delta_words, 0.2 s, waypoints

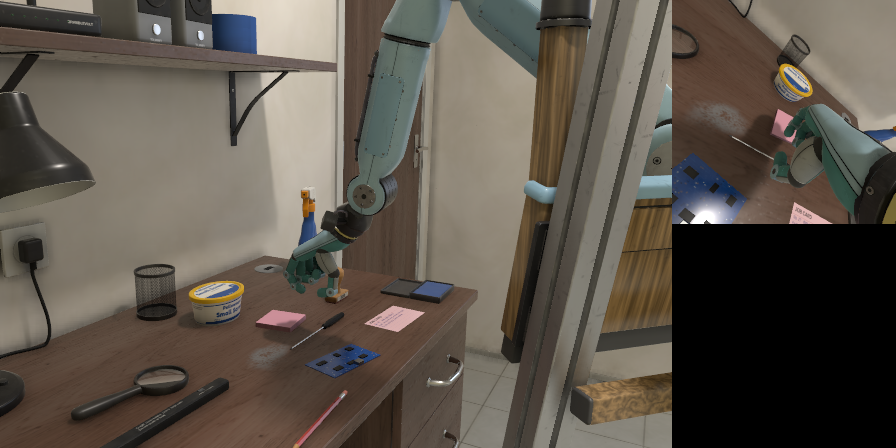R -42 368 1053, 0 100 0, -87 0 49, 15, tips 18 26 106, 17 68 107, 6 43 75, -10 40 66, -22 39 60. Camera 450, 0 21 98, 100 -1 0

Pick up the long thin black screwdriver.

R left 10 down 37 near 6 ccw 1 close 1t500500500i500500500m500500500r500500500l500500500
